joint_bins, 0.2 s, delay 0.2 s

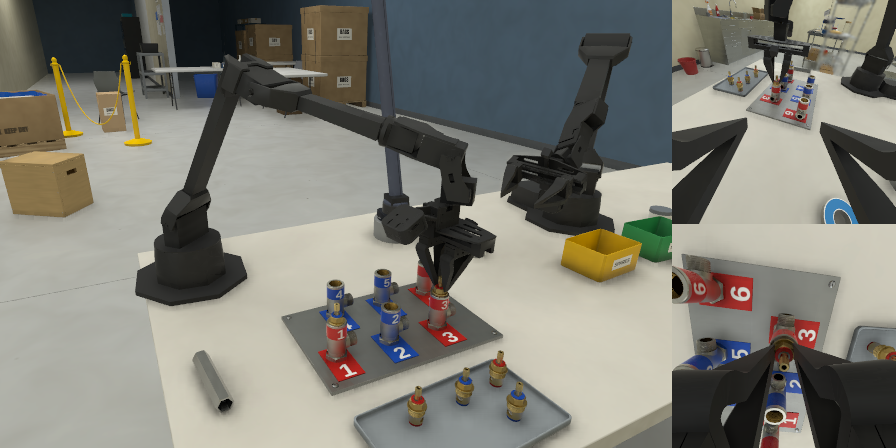R joints 49 27 78 0 75 122, 373 -105 86, 0 0 -100, 95 30 0, 16. L joints 53 -16 147 141 23 34, 251 132 160, 34 -86 -37, -92 -39 6, 66. Camera 918 -468 440, -88 30 -37, 33 95 0

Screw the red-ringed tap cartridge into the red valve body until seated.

128 128 128 128 128 188 43 128 128 128 128 128 128 255
